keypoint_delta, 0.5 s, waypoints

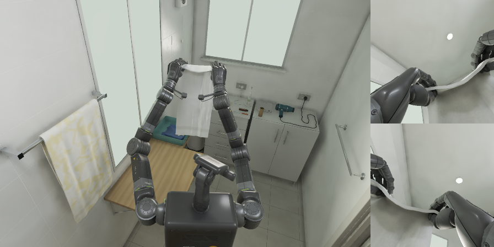R 159 459 1177, -12 -2 99, 0 -100 -2, 0, tips 17 47 122, 21 60 126, 4 57 124, -13 52 122, -28 55 109. L 10 458 1204, 45 -3 89, 1 100 3, 0, tips 18 -46 122, 25 -57 126, 4 -53 124, -12 -50 122, -27 -52 109. Base. Camera 1356, 2 58 81, 100 -3 0

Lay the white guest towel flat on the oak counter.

R477653562520561489523562500t503523487i499480492m500493497 L479653583520559476522560486t502475487i495518492m500505498r500500500l500500500
